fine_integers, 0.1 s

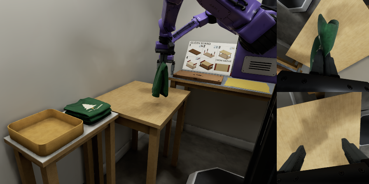R 550 -230 871, 0 0 -100, -100 0 0, 94. L 473 31 975, 10 -18 -98, 87 49 0, 8. Base. Camera 127 920 1149, 46 -82 -34, -87 -50 4
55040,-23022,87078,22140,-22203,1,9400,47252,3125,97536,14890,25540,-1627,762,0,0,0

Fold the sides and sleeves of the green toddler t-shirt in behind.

55033,-23042,87061,22145,-22205,11,9400,47735,4209,97823,12961,26596,-1418,1181,1,0,1
